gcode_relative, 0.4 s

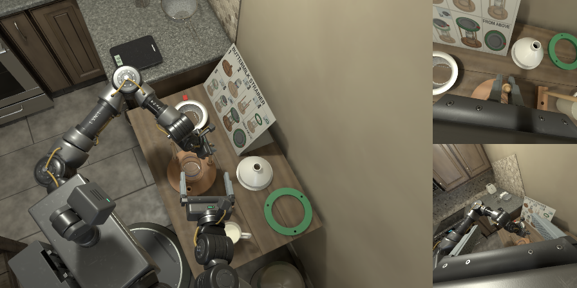R 386 -109 646, 54 79 -29, 78 -60 -18, 110. L 583 73 204, 49 -18 -85, -35 -94 1, 13. Base. Camera 193 -336 1592, 27 27 -92, 75 -66 3

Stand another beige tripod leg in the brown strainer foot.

T2 G91 G1 X0.2 Y0.0 Z-9.9 A0.0 B0.0 C0.0 S0.0
